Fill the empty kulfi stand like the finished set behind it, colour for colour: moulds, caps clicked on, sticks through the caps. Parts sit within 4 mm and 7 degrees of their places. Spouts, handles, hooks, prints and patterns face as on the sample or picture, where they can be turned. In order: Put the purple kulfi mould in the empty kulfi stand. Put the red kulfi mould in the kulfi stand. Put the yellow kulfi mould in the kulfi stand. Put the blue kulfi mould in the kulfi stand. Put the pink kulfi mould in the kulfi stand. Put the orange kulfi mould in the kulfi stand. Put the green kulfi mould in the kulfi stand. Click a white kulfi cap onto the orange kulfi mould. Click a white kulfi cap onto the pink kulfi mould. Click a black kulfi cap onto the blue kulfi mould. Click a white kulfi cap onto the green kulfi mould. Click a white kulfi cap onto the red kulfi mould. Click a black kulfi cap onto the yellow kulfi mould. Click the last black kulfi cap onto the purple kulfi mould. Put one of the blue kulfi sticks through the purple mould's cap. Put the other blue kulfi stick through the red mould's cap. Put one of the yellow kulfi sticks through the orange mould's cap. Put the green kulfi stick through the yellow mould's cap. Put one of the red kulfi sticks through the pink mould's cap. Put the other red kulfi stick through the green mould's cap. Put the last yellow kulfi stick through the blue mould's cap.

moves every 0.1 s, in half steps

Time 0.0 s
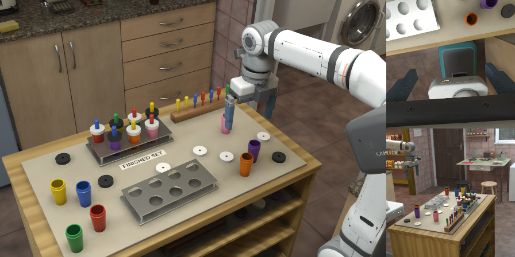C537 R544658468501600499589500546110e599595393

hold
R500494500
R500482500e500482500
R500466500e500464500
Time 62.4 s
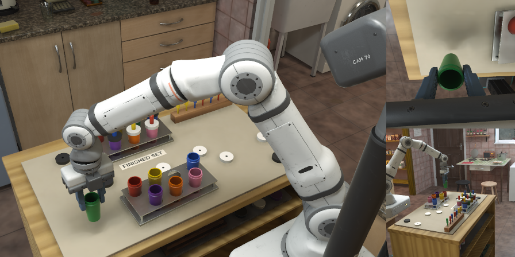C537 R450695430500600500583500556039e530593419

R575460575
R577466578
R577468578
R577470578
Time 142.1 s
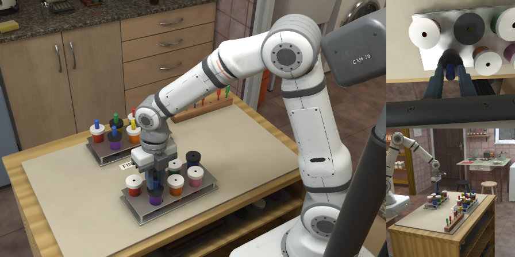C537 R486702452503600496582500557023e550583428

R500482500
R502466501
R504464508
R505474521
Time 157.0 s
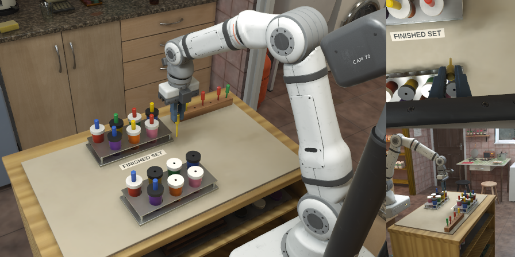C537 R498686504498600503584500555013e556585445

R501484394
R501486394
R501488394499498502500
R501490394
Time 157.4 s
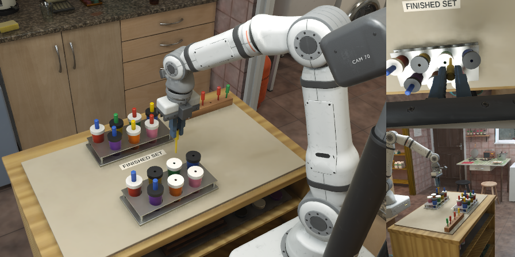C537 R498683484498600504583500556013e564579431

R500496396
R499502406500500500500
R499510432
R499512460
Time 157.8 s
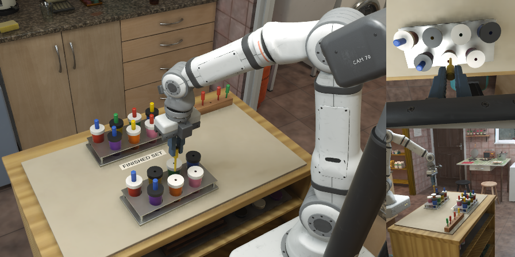C537 R499684464498600504583499556013e569577423

R500510483
hold
hold
hold
R504506495
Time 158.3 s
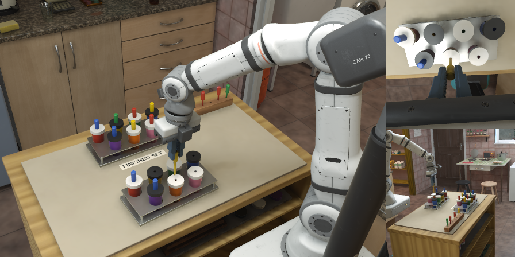C537 R498685463498600504583500556013e569577422

R506514489
R505518491
R501520496
R500530500
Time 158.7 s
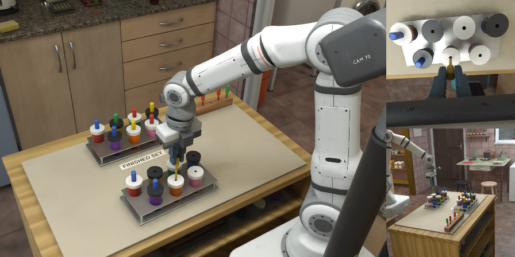C537 R499688461498600504583500556013e569577423

R499538502
R499546502
R500550500
R500540500
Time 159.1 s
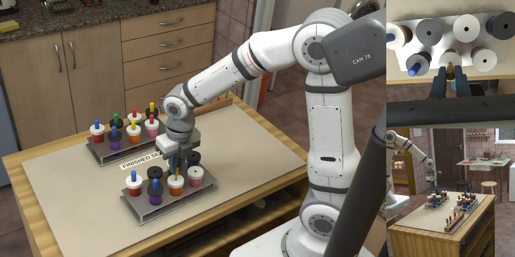C537 R499698461498600504583500556013e563578426

R500526500
R500514500
R500506500500500500510
R500502500
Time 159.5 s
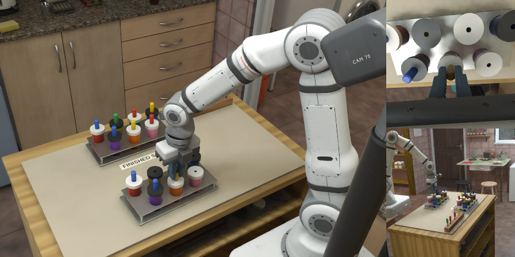C537 R499702461498600504583500556013e561579427

hold
hold
hold
hold
R500482500
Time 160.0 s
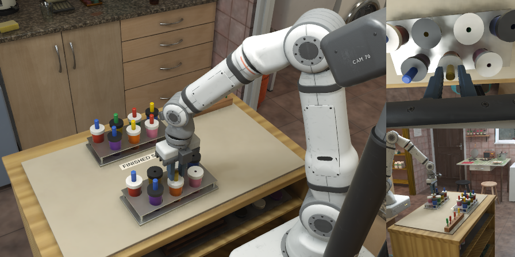C537 R499701461498600504583500556023e561579427

R502466501
R504464508
R507474522
R516484552
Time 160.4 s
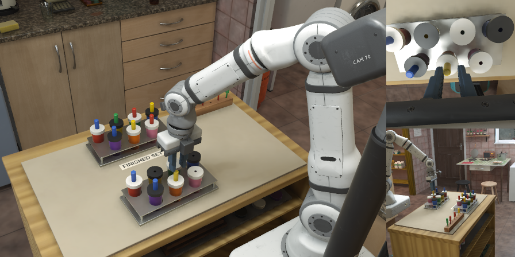C537 R500695465498600504583500556023e565578425

R527488579
R534494597
R536498604
R537500606499500497500
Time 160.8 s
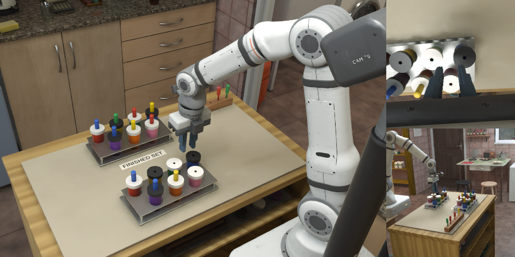C537 R508694485498600503583500556023e565579432

R539500607
R537500606501502498500
R537502606
R537504606
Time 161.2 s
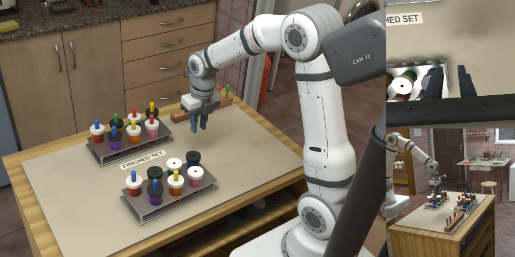C537 R516694508498600502583500556023e563582443

R537504606
R537502606501502498500
R537502606
R537504606
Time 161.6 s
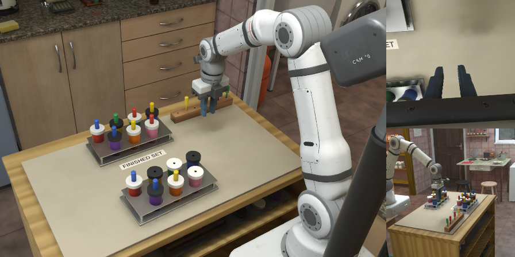C537 R523695528499600502584500555023e562588457

R537506606500500500500
R537506606498500499500
R537506606
R536504604
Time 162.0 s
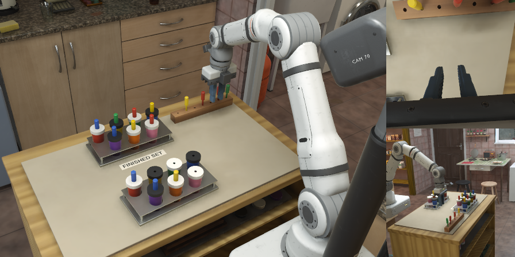C537 R531696553499600500584501555023e563597472

R536504604501502498500
R538506604
R537510606
R534510601
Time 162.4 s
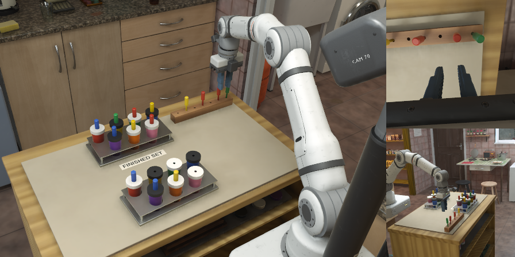C537 R539698576500600500584500554023e564612487

R531512593
R524514570
R516516544
R508508520
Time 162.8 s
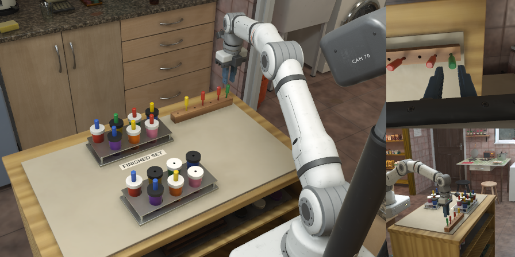C537 R544701588500600500584500554023e566627499

hold
hold
hold
hold
R499512502
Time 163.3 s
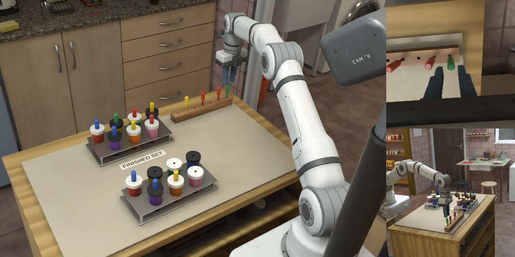C537 R544701589500600500584500554023e566628499

R501524503
R501530503
R500528500
R500524500
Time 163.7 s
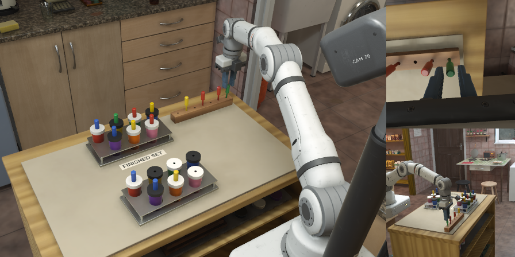C537 R544707590500600500584500554023e565630500

R500518500500500500477
R500510500
R498504499
hold
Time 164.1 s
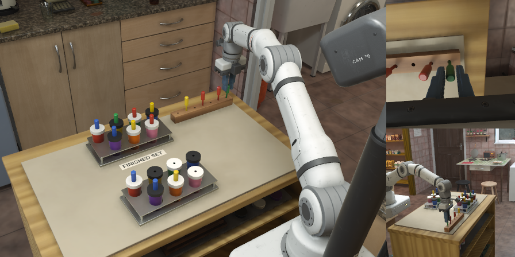C537 R544709590500600500584500554014e565631501

hold
hold
hold
hold
R501482498
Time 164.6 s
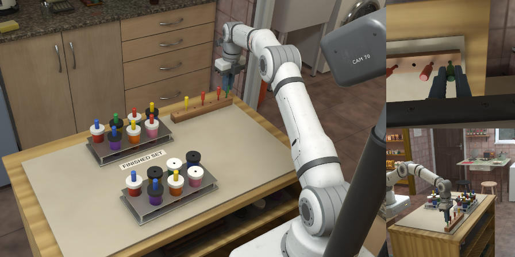C537 R544709589500600500584500554013e565631501

R501460498
R501440498
R499428497
R496414492
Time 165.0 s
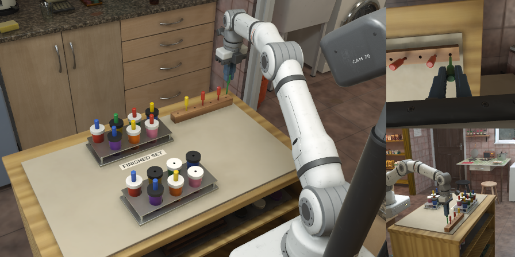C537 R544696589500600500584500554013e566628499

R492402480
R482408462498500499500
R473424444
R463446425
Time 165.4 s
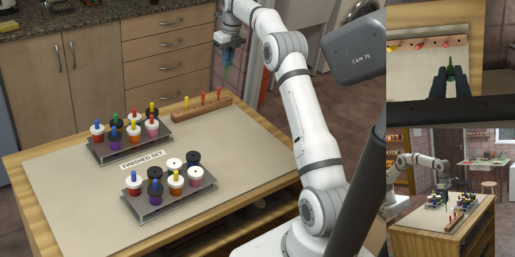C537 R539678580500600500584500554013e565618492

R455462410
R450478400
R448488399
R448496399498498499500
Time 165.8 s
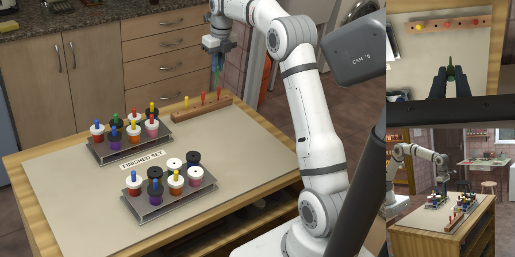C537 R528674559500600500584500554013e562601476

R450500400
R450504400
R448506399
R448508399
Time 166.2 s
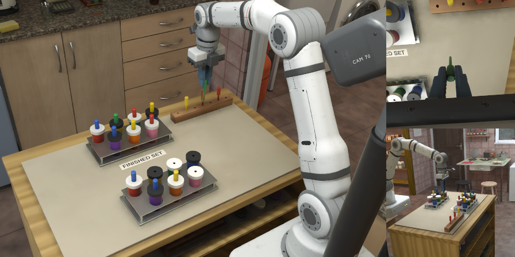C537 R517675538501600500584499555013e561591461

R448510399498498499500
R450510400
R450512400
R450512400497500501500
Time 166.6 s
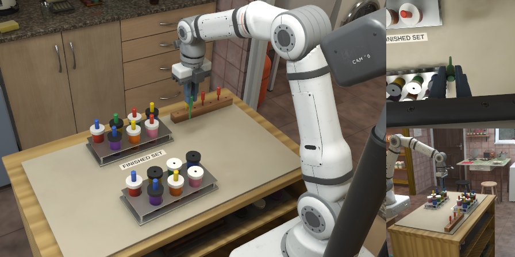C537 R507678516502600499583499556013e560586449

R448512399
R448514399
R448514399
R450514400
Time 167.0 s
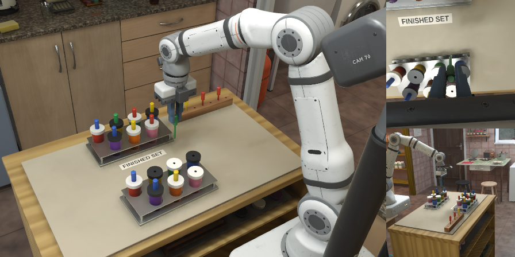C537 R495681495502600499583499556013e558583440

R450514400497498501500
R452516402
R453514409
R463512430
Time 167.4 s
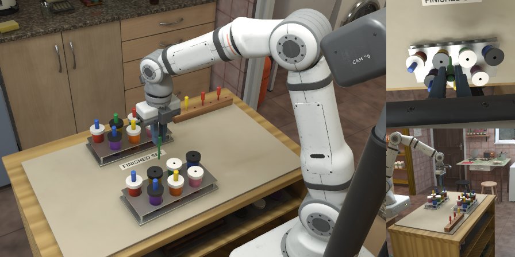C537 R485684475501600498583500556013e556582433

R476508453
R490506480
R498502495
R500500500
hold
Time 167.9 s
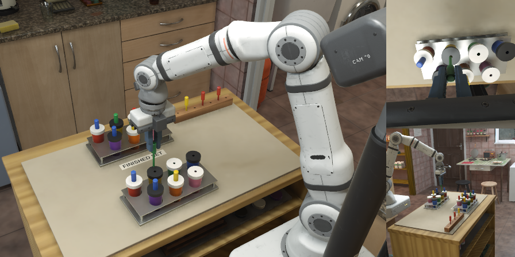C537 R483685470501600498583500556013e554582431

hold
R504508495501500498500
R507518492503500499500
R505520493
R501520498
